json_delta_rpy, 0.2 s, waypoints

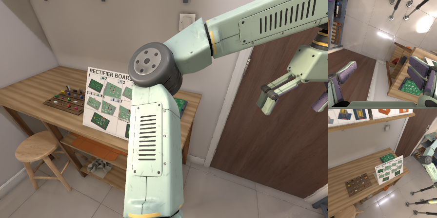R 525 -309 315, 0 0 -100, 0 100 0, 120. Base. Camera 242 1 540, 78 1 -62, 1 -100 0

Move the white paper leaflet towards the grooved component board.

{"arm": {"position": {"x": 0.0, "y": 0.0, "z": -0.3}}, "base": {"forward": 3.8, "left": 2.8, "turn_left": 0.1}}
